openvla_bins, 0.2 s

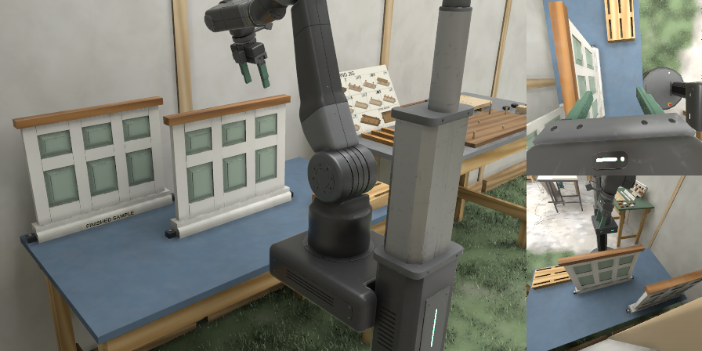R -20 -288 1588, 25 81 53, 62 28 -73, 80. Base. Camera 821, 0 -93 -37

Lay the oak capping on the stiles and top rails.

done
